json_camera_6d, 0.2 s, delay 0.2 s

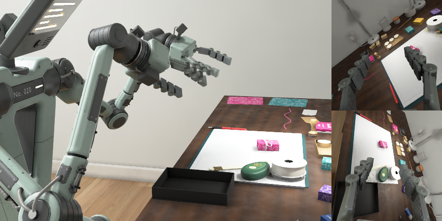R 49 -58 1015, 65 32 69, 76 -34 -55, 58. L 167 -137 1379, 84 42 -35, -53 48 -70, 75. Camera 422, -2 -97 -24
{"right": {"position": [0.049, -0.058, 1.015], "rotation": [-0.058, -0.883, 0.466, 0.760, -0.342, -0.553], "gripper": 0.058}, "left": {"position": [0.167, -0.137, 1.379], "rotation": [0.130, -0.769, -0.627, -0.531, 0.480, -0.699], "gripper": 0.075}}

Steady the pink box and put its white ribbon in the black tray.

{"right": {"position": [0.119, -0.033, 1.076], "rotation": [-0.020, -0.771, 0.636, 0.815, -0.381, -0.436], "gripper": 0.031}, "left": {"position": [0.211, -0.096, 1.366], "rotation": [0.376, -0.708, -0.598, -0.502, 0.387, -0.773], "gripper": 0.060}}
